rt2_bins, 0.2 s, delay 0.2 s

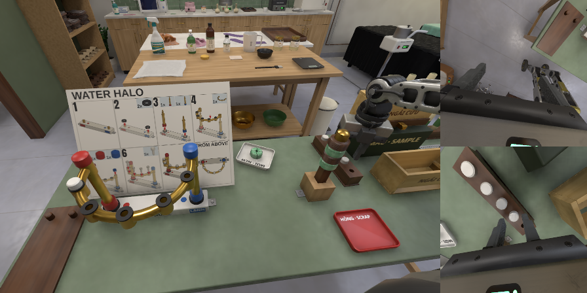R 375 -563 924, 0 1 -100, -66 -75 0, 34. L 341 455 1150, 0 0 -100, 0 -100 0, 110. Base. Head -23 41. Camera 117 -33 1345, 69 -29 -66, -39 -92 0

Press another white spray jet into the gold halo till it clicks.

0 128 128 125 128 128 128 175 128 128 128 128 128 128 0 128 128 128 128 128
